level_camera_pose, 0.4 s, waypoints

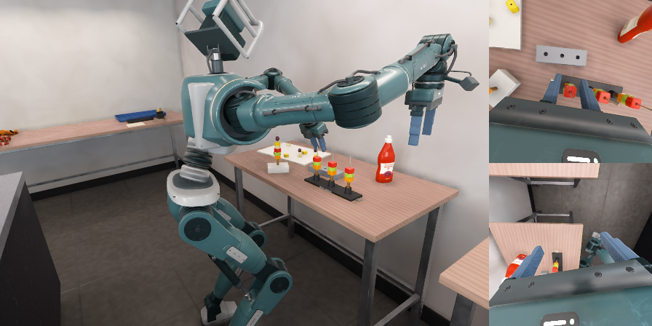R 445 211 723, 0 100 0, -69 0 -72, 110. L 297 368 1156, 37 90 22, 52 0 -86, 35. Base. Camera 518, -2 34 94, 100 6 0
R611553431500600500431500428110 L574592539537590522552500414035 B500500500

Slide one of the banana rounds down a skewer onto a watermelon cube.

L574599578541588522548499412035
